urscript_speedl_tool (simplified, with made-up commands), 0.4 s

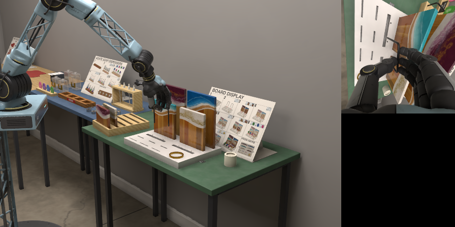R -50 590 2068, 28 87 39, 52 -48 70, 0, tips 0 -13 175, 30 10 178, 0 10 178, -30 10 178. Base. Camera 812, 0 29 96, 100 0 0

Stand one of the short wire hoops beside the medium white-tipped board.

speedl(in_tool([-0.214, -0.053, 0.065, 0.00, -0.21, 0.38]), a=5)
rq_move(255)
set_thumb([0.000, 0.000, 0.000])
set_index([0.000, 0.000, 0.000])
set_middle([0.000, 0.000, 0.000])
set_ring([0.000, 0.000, 0.000])
set_base([0.000, 0.000, 0.000])
